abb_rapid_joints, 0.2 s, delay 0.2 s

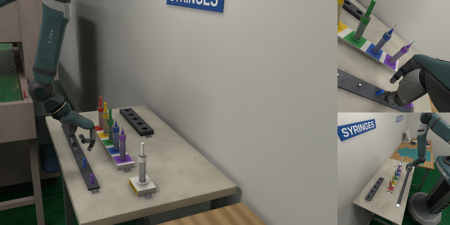R joints 32 52 143 -52 0, 360 -171 81, -1 0 -100, 85 -53 -1, 13, tips 15 27 124, 15 66 125, 7 44 74. Torso joints 799. Base. Camera -145 -1120 597, 64 69 -34, 74 -67 3
MoveAbsJ [32.2,52.0,143.3,-51.9,0.0], vmax, fine, tool0;
g_MoveTo 13.0;
Set_thumb [15.1,27.0,124.5];
Set_index [15.2,66.3,125.5];
Set_middle [6.7,43.7,74.1];
Set_torso [798.5];
Set_base [0.0,0.0,0.0];

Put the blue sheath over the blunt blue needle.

MoveAbsJ [32.6,56.9,140.9,-54.7,-0.2], vmax, fine, tool0;
g_MoveTo 12.8;
Set_thumb [15.0,27.1,124.5];
Set_index [15.1,66.1,125.4];
Set_middle [6.7,43.7,74.3];
